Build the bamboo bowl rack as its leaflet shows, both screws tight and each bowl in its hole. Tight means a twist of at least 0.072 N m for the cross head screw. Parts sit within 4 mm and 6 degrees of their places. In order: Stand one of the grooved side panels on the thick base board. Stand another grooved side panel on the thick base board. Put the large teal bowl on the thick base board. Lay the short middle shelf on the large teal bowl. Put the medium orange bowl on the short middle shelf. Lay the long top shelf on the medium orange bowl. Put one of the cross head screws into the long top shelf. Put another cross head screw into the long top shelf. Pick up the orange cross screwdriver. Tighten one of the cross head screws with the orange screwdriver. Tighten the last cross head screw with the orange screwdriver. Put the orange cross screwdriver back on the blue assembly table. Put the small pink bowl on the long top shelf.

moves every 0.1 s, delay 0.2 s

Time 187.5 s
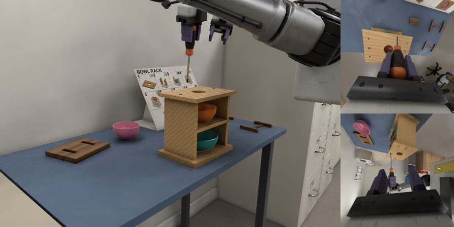C515 R547495542469574440595521477050e635487592 L517496492497596529564479574029e488463404

R468511466 L507518522511485494500
R477508475 L503511511507491496500
R485506484 L502505504503496499500
R492503493 L501502502
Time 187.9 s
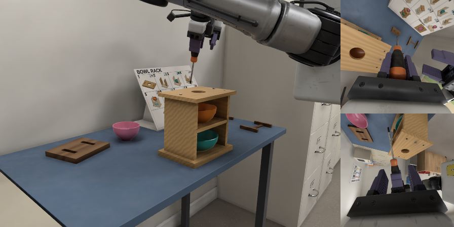C515 R531500525469574440595521477050e617486588 L523504508494588548534457584029e488466413

hold
L500500500
hold
hold
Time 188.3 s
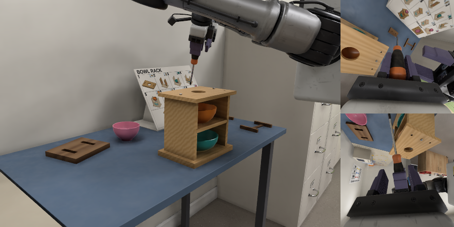C515 R527501521469574440595521476050e612486586 L523505509493587550531455584029e488467414

hold
R499504497
R497509492
R494516487
R491520485501500500500
R492520485
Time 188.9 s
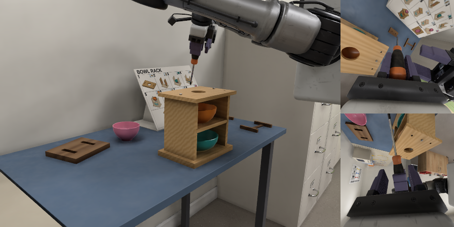C515 R527502520469574440595521476050e611487585 L524505509493587550531455584029e488467414

R493517487
R495512491
R497507494
R499503498
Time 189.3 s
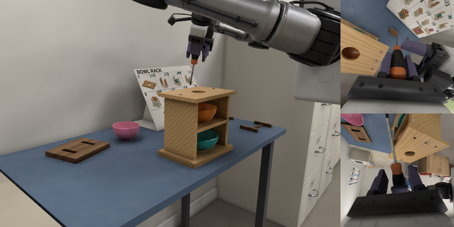C515 R523511513469574441595521477050e606490583 L523505509493587550531455584029e488467414

hold
hold
R500500500500500500460
R500500500500500500460
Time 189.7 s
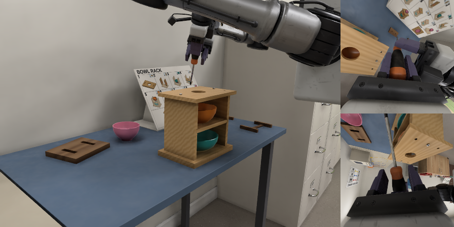C515 R523513512469574441595521477050e605491583 L524505509493587550531455584029e488467414

R500500500500500500460
R500500500500500500460
R500500500500500500461
hold
hold
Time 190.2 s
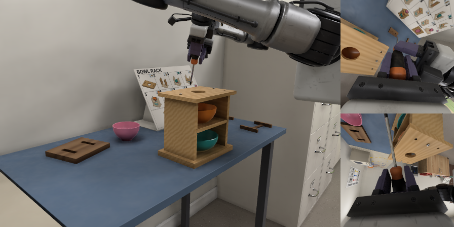C515 R523513512469574441595521477034e605491583 L523505509493587550531455584029e488467414

hold
hold
hold
L499500500500500500521
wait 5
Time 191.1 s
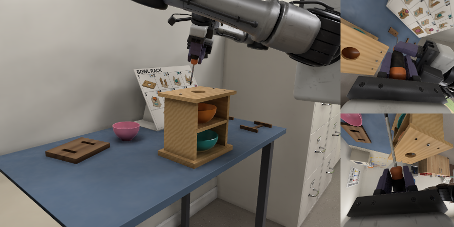C515 R522513512469574441595521476030e605491583 L523505509493587550531455584029e488467414

hold
hold
hold
hold
L501496499
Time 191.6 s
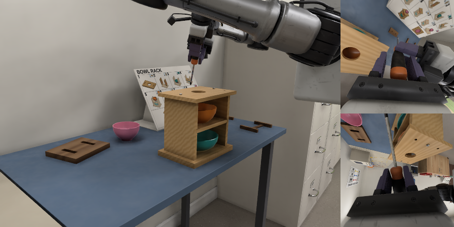C515 R523513512469574441595521477030e605491583 L523505509493587550531455584049e488467414

L502491496
L502483491
L501476487500499500500
L495471487500497499500
R500500501501499500500 L487469489499494497486
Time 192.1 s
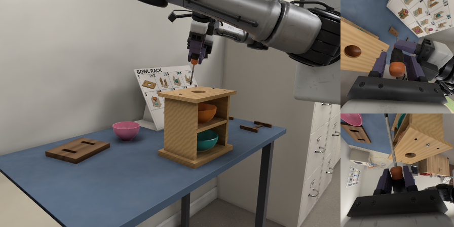C515 R523513512469574441595521477030e605491583 L524502507493587549531455584050e488465412

R500504507503497502500 L475469496499489495500e504489489
R502509514506495504500 L463471503499484493500e504490495
R506519524511490507500 L453476509499481492500e503494501
R510529532516485509500e517506508 L448483512499478491500e501498506
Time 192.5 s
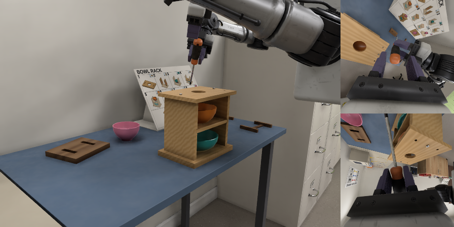C515 R523514513469575442595523479030e605491583 L518488503492587548521454586050e490460406

R515538535519481511500e522508509 L450499512499477491500e499503509
R519544535522479512500 L454516510499477492500e497508508
R524550530523477511500 L462534508499477492500e495514507
R527551523523476510500 L469545507500476493500
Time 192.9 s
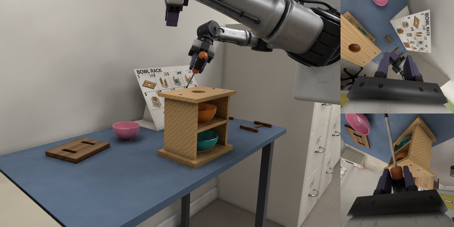C515 R527525525470583452593537505030e612494586 L497481507490589544487455589036e490459408

R530551517523476509500 L474554506500476493500
R532551511522476507500 L478557504500477493500
R533551504522475505500 L483559503501477493500e494522505
R534550498523475504500 L486561502501476494500
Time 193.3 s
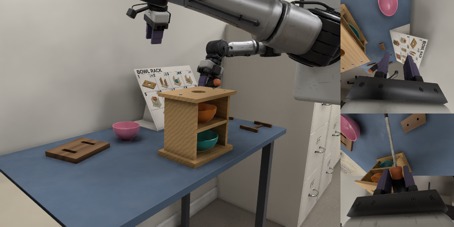C515 R536544535470590469580542544030e623500590 L484496510486591539457459580036e487467411

R534547490523475503500e502513499 L489561502501476494500
R534544484522475502500e494515496 L492561501501476494500
R529539481519478501500e489517495 L493561501501477495500
R523535481515483500500 L493562500501477495500
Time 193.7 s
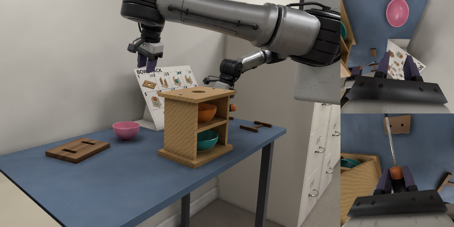C515 R552569535470595492549522584030e627507590 L477525511482592534425465556036e485477414

R514529487510489499500 L493559501502477495500
R507525493505494499500 L493556501502478495500e500528513
R503519498 L494546501501482496500
R501514500 L496534500501486497500
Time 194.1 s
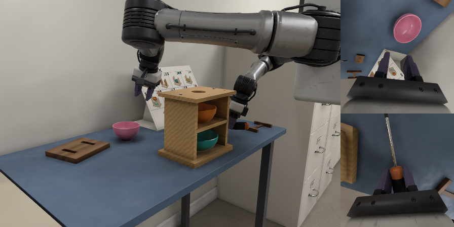C515 R562584528470595506525502597030e622515588 L474551512479593529408471526036e484490419

R500508500 L498520500501492498500
R499504500 L499509500500496499500
R499502500 L500502500
hold
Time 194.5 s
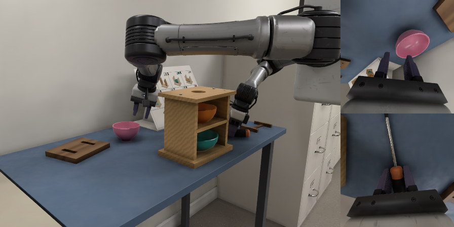C515 R563590527470595507523500597030e622519586 L472567512478594526403476505036e484498422

hold
hold
R500501500500500500514
hold
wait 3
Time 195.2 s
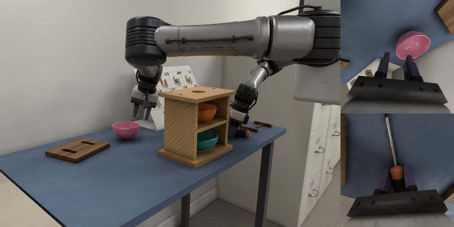C515 R563591527470595507523500597030e622519586 L472567512478594525403476504036e484499422

hold
hold
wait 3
R501494500 L499504501
R504487500 L498508503
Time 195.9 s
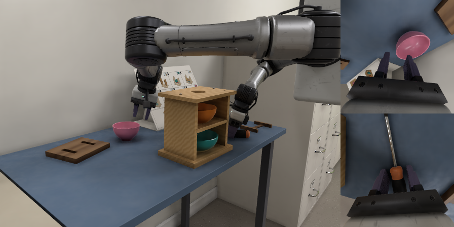C515 R563591527470595507523500597044e622519586 L472567512478594525403476504036e484499422

R507478500e503485504 L497514505
R509470500e505479506 L496519506
R509464506501500499500 L495523506
R509461514502500499500 L495523506
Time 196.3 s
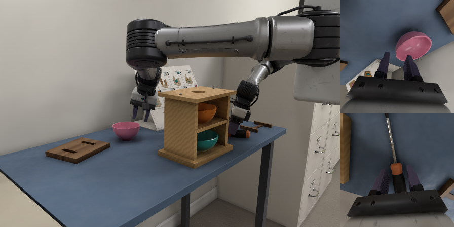C515 R564587527470595507523500597044e623516587 L471570513478594525403476504036e485501424

R510457524502501498500 L496520505
R509454530502501498500e530462508 L496516504
R508454533503500498500 L497510503
R508454534503500498500 L498506502500500500464
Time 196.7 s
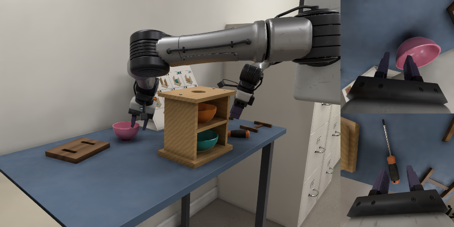C515 R569569532471595509524498597044e631505591 L469580515478594525403476504036e486507428

R508454533503501497500
R508453533503501497500
R508453533503501498500
R508454533503500498500e530479496
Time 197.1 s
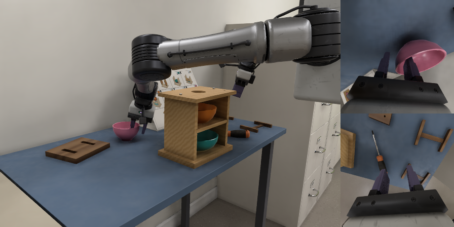C515 R572551545474596512524494597044e646491593 L468583516478594525403476504036e487509429

R508455533503500498500
R508457531503501498500
R506467523503501498500
R503478516
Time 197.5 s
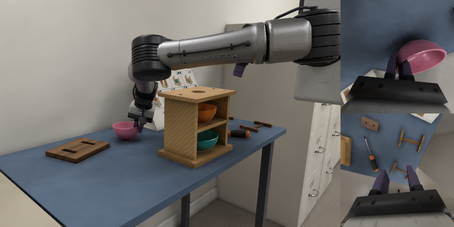C515 R576531559477596517524489596044e659482591 L468583516478594525403476504011e487509429

R501489508
hold
hold
hold
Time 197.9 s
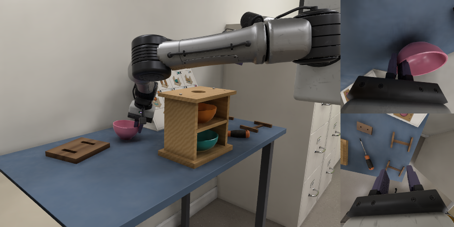C515 R578518568479596520525486596044e663480590 L468583516478594525403476504008e487509429

hold
L500495500
L500488500
L501477499500499501500e497482497
L503466498500497501500
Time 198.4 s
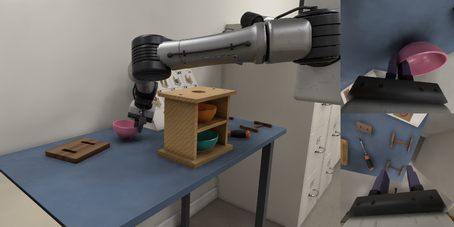C515 R578518568479596520525485596044e663480590 L468583516478594525403476504008e487508429

L506454497500495500500
L509448497500493499500
L511443496500492500500
L513441495500491500500e500464493
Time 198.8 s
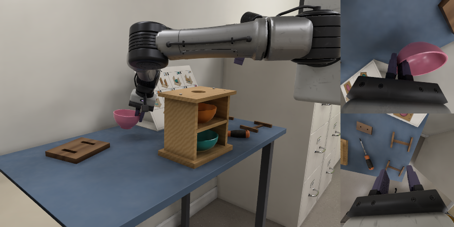C515 R578518568479596520525485596044e663480590 L470569515477594524403476500008e485500427

L517442493500490500500
L522444490499489500500
L528448488499490500500
L534453486500490499500
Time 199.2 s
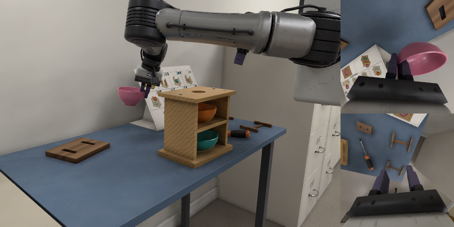C515 R578518568479596520525485596044e663480590 L475545513474594521404476487008e485486423

L540462484500490499500e504473493
L544472482499490500500e505474496
L550483480499490500500
L554493478500490500500
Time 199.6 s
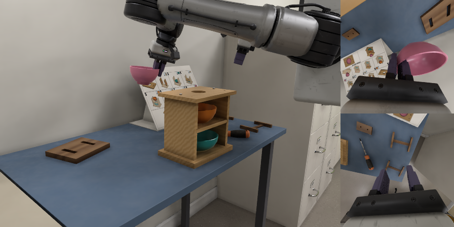C515 R578518568479596520525485596044e663480590 L487526508471594518406476475008e486474419

L556500477500490499500
L555503477499490499500e506489513
L552502479499490500500e507487516
L546499482500492500500e508487517
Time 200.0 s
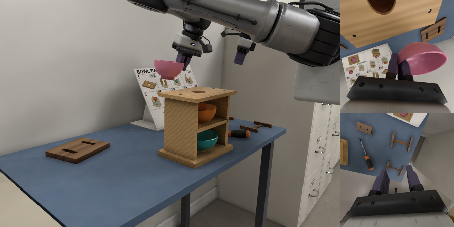C515 R578518568479596520525485596044e663480590 L511520498469594513412476460008e488468420

L534498487500494499500
L522497491499496499500
L511498495
L503499499500499500500
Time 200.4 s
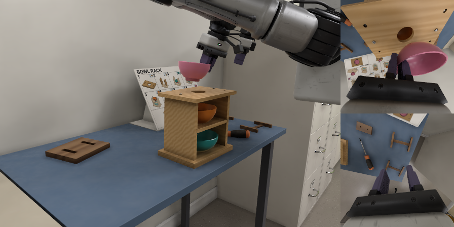C515 R578518568479596520525485596044e663480590 L529520490468594509417476450008e491462426

hold
hold
hold
L501505500501500499500
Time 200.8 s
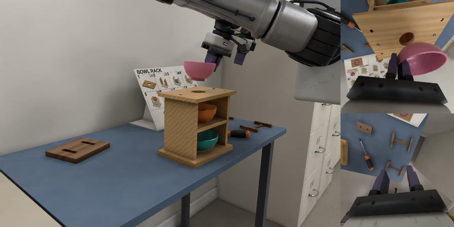C515 R578518568479596520525485596044e663480590 L533520489468594508418477448008e492462427

L501511500501500497500
L500517500502500495500
L500519501503500494500
L500518500502500496500
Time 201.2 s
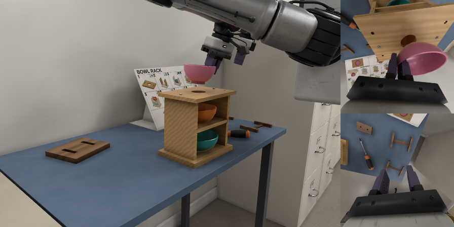C515 R578518568479596520525485596044e663480590 L533523489471595509417480447008e491464427

L501514500501501498500
L500509500
L500505500
hold
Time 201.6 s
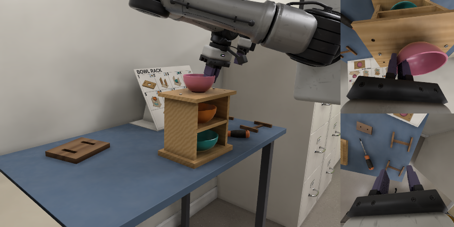C515 R578518568479596520525485596044e663480590 L533530489476596512416486448008e488470426

hold
L500501500500500500518
hold
hold
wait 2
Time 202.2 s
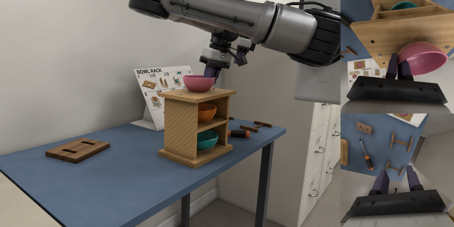C515 R578518568479596520525485596044e663480590 L533531489476596512416486448008e488471426

hold
hold
hold
L501495500
L503489499
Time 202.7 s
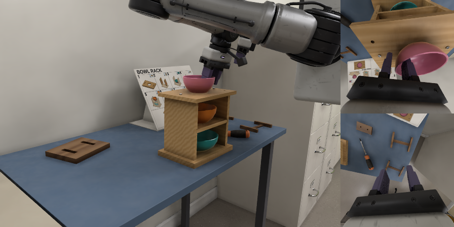C515 R578518568479596520525485596044e663480590 L533531489476596512416486448026e488471426

L505480497
L507473495
L511467492e507476494
L514464489e509473493
